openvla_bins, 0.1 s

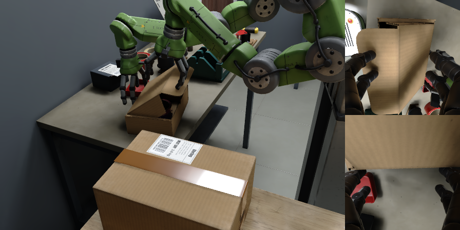R -140 -86 1233, 10 84 54, -26 54 -80, 116, tips 19 -66 147, 18 67 146, -18 66 147, -18 -66 147. L -26 -119 1053, -18 79 59, -95 -30 10, 86, tips 18 51 147, 18 -51 147, -18 -51 147, -18 50 147. Base. Camera 665, -5 -83 -55

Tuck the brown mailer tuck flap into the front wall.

128 128 128 128 128 128 235 128 128 128 128 128 128 128 128 128 128 128 128 130 135 132 128 129 127 174 128 128 128 128 128 128 128 128 128 128 128 128 128 128 128
